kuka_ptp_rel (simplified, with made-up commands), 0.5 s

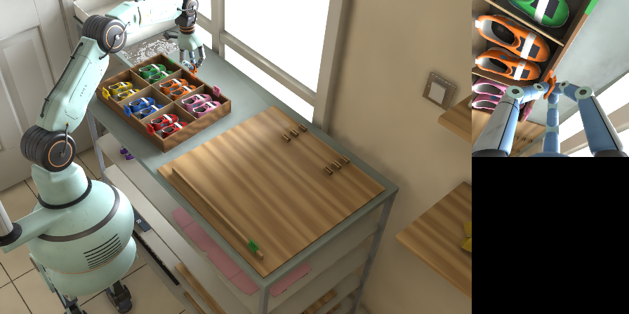R joints 77 46 57 7 73 9, 124 -638 924, -6 -5 -100, 4 -100 5, 1, tips 0 -10 145, 6 4 143, -3 7 146. Torso joints 165. Base. Camera -1265 308 2144, 54 -45 -71, -63 -77 1

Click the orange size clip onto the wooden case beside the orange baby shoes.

PTP_REL {A1 -0.16, A2 0.05, A3 0.78, A4 -0.29, A5 -1.20, A6 0.19}
GRIP(23.9)
